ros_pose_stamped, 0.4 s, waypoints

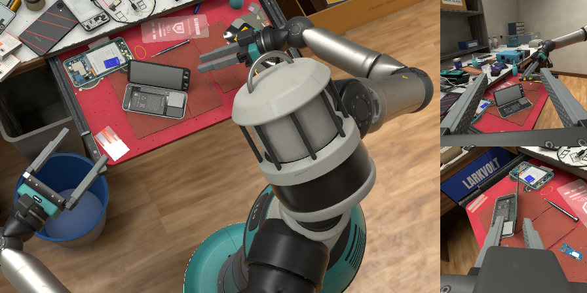R 294 -364 102, 78 39 -49, 18 -89 -43, 28. L 425 -34 261, -25 -97 2, -97 25 0, 80. Camera 125 295 1439, 5 -34 -94, -94 -34 7
right_pose: {position: {x: 0.2944, y: -0.3642, z: 0.1025}, orientation: {x: -0.862, y: 0.019, z: -0.448, w: 0.238}}
right_gripper: {position: 0.0283}
left_pose: {position: {x: 0.4254, y: -0.0342, z: 0.2607}, orientation: {x: 0.427, y: -0.553, z: 0.437, w: 0.566}}
left_gripper: {position: 0.0800}

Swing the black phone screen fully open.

right_pose: {position: {x: 0.2720, y: -0.3754, z: 0.1331}, orientation: {x: -0.861, y: 0.016, z: -0.447, w: 0.242}}
left_pose: {position: {x: 0.4252, y: -0.0342, z: 0.2606}, orientation: {x: 0.424, y: -0.554, z: 0.439, w: 0.567}}
